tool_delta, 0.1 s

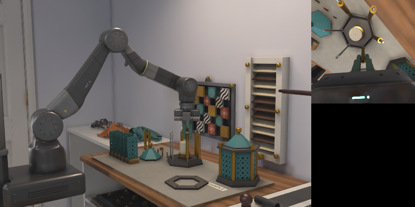R 135 355 1662, 0 100 0, 99 0 -16, 13. Base. Camera 1325, 0 12 99, 100 1 0

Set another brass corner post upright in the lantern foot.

R500499514500500500494 B500500500
